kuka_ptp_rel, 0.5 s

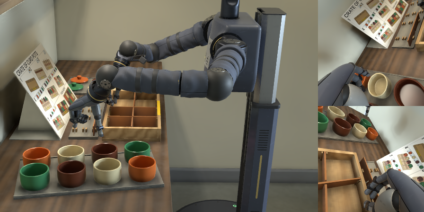R joints 61 20 -66 105 50 -74 28, 501 56 93, -1 4 -100, 67 74 2, 9, tips 15 35 125, 24 59 125, 6 59 125, -10 40 66, -22 39 60. L joints 91 78 -89 86 108 -59 -32, 543 453 152, 0 0 -100, -83 56 0, 66, tips 15 9 124, 15 -102 125, 7 -43 74, -10 -40 66, -21 -39 60. Torso joints 658. Base. Camera 327 1789 762, -1 -93 -37, -100 0 2

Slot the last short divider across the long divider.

R: PTP_REL {A1 0.72, A2 -7.82, A3 -0.97, A4 -5.52, A5 -12.97, A6 -9.64, A7 19.40}
R: GRIP(9.2)
L: GRIP(65.9)
